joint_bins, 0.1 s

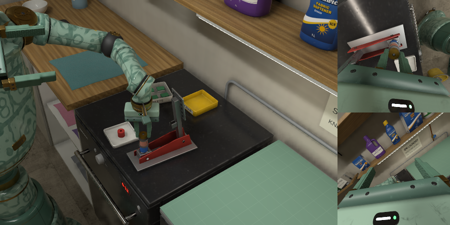R joints 83 47 -31 133 -136 77 41, 427 -109 608, 73 68 -8, 62 -70 -37, 110. L joints 66 40 -69 94 107 -116 -162, 482 218 128, -1 1 -100, -94 -34 0, 28. Torso joints 412. Base. Camera 878 -618 973, -26 73 -63, 94 35 1

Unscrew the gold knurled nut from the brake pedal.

128 128 128 128 128 128 128 255 130 129 126 128 129 130 150 0 128 128 128 128
